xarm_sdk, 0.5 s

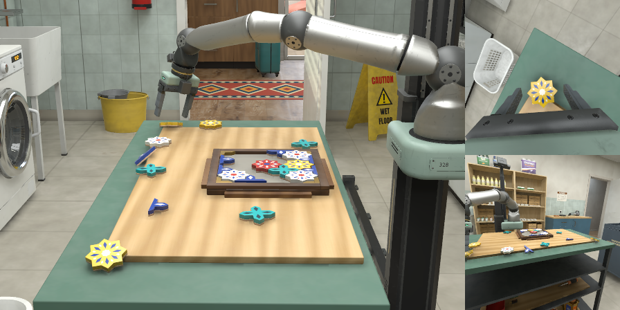R -286 -715 53, -5 -28 -96, -59 79 -19, 86. Camera 1588 -478 529, -95 -3 -31, -3 100 -1
arm.set_servo_cartesian([-286.2, -715.0, 52.6, -168.6, -11.7, -145.6])
arm.set_gripper_position(661)

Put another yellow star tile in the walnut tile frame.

arm.set_servo_cartesian([-278.9, -715.5, 33.7, -168.3, -12.3, -145.6])
